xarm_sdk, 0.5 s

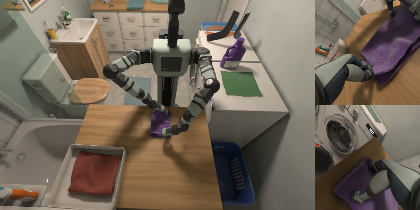R 344 -72 845, 0 -1 -100, 2 100 -1, 81, tips 13 -6 103, 18 91 104, 3 90 105, -10 90 102. L 539 -29 850, 0 2 -100, 6 100 2, 0, tips 12 -41 102, 18 -44 106, 4 -31 100, -11 -39 102. Base. Camera 974 -80 1821, -58 -1 -81, -2 100 0
right.set_servo_cartesian([344.0, -72.3, 845.1, -179.3, 0.1, 178.9])
right.set_gripper_position(850)
right.move_thumb(13.2, -6.4, 103.1)
right.move_index(17.9, 90.5, 103.6)
right.move_middle(3.3, 89.7, 105.0)
right.move_ring(-10.4, 90.2, 101.6)
left.set_servo_cartesian([539.3, -28.9, 850.0, 179.0, -0.2, 176.7])
left.set_gripper_position(0)
left.move_thumb(12.2, -41.0, 102.1)
left.move_index(18.5, -43.7, 105.9)
left.move_middle(4.3, -30.8, 99.9)
left.move_ring(-10.8, -38.6, 102.2)
base.move(0.0, 0.0, 0.0)

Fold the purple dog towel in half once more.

right.set_servo_cartesian([343.9, -73.0, 844.0, -179.0, 0.0, 178.9])
right.move_thumb(13.3, -5.7, 103.2)
right.move_index(17.9, 93.9, 101.5)
right.move_middle(3.3, 87.5, 105.4)
right.move_ring(-10.4, 90.1, 101.7)
left.set_servo_cartesian([538.6, -20.0, 851.3, 179.0, -0.2, 176.7])
left.move_thumb(19.1, -74.6, 75.8)
left.move_index(14.9, -15.9, 89.0)
left.move_middle(4.4, -27.7, 97.9)
left.move_ring(-10.8, -38.5, 102.2)
base.move(-0.1, -0.1, 0.0)
